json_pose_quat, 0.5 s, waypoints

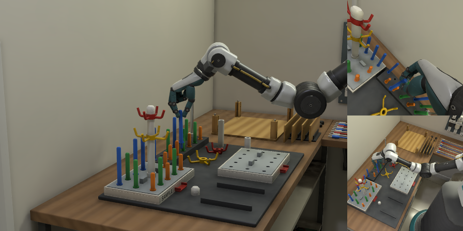R 635 -339 187, 6 -1 -100, 98 -17 6, 2, tips 15 37 124, 25 55 126, 6 54 124, -10 41 57, -21 40 52. Base. Camera 678 1271 541, -1 -98 -22, -100 1 0
{"arm": {"position": [0.635, -0.339, 0.187], "rotation": [0.022, 0.766, 0.642, 0.017], "gripper": 0.002, "thumb": [0.015, 0.037, 0.124], "index": [0.025, 0.055, 0.126], "middle": [0.006, 0.054, 0.124], "ring": [-0.010, 0.041, 0.057], "little": [-0.021, 0.040, 0.052]}, "base": [0.000, 0.000, 0.000]}

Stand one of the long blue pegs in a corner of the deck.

{"arm": {"position": [0.537, -0.270, 0.196], "rotation": [0.016, 0.707, 0.707, 0.018], "gripper": 0.000, "thumb": [0.019, 0.048, 0.120], "index": [0.022, 0.046, 0.122], "middle": [0.006, 0.050, 0.122], "ring": [-0.010, 0.043, 0.056], "little": [-0.021, 0.041, 0.051]}}
